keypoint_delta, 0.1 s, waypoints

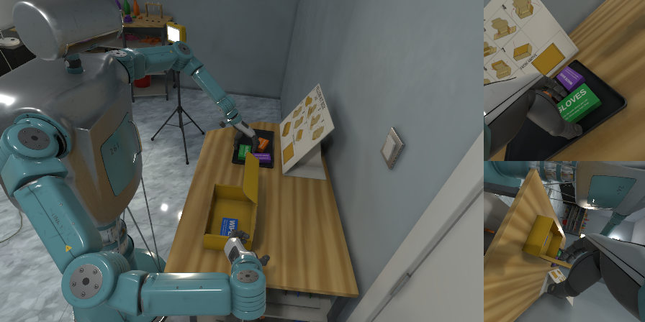R 92 642 450, 58 56 59, -72 1 70, 60, tips 15 9 124, 21 84 125, 4 84 125. L 87 793 1098, -1 100 -8, -99 0 10, 66, tips 15 -6 125, 21 -87 125, 4 -88 125. Base. Camera 818, 6 62 78, 100 -9 0

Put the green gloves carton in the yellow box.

R501499500495503503501501497t500500500i500500500m500499501 L500504500515500498485500501t500492500i500509500m500509500 B501500500
